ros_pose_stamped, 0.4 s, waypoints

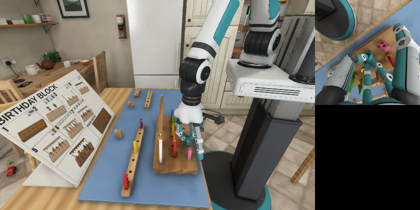R 324 396 88, -1 0 -100, 98 22 -1, 8, tips 0 -12 147, 92 -29 144, 7 10 147, -7 9 147, -91 -29 144. Base. Camera 311 825 473, 25 -83 -51, -96 -27 -2
pose: {position: {x: 0.3240, y: 0.3955, z: 0.0885}, orientation: {x: -0.624, y: -0.781, z: 0.002, w: 0.002}}
gripper: {position: 0.0078}
thumb: {thumb_x: 0.0000, thumb_y: -0.0123, thumb_z: 0.1472}
index: {index_x: 0.0915, index_y: -0.0295, index_z: 0.1437}
middle: {middle_x: 0.0068, middle_y: 0.0095, middle_z: 0.1467}
ring: {ring_x: -0.0071, ring_y: 0.0094, ring_z: 0.1468}
little: {little_x: -0.0913, little_y: -0.0294, little_z: 0.1436}
base: {forward: 0.0000, left: 0.0000, turn_left: 0.000}

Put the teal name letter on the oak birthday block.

pose: {position: {x: 0.3241, y: 0.3958, z: 0.0846}, orientation: {x: -0.624, y: -0.781, z: 0.000, w: 0.001}}
gripper: {position: 0.0000}
thumb: {thumb_x: 0.0000, thumb_y: -0.0113, thumb_z: 0.1472}
index: {index_x: 0.0912, index_y: -0.0294, index_z: 0.1438}
middle: {middle_x: 0.0068, middle_y: 0.0086, middle_z: 0.1467}
ring: {ring_x: -0.0071, ring_y: 0.0084, ring_z: 0.1468}
little: {little_x: -0.0911, little_y: -0.0294, little_z: 0.1436}
base: {forward: 0.0000, left: -0.0003, turn_left: 0.000}
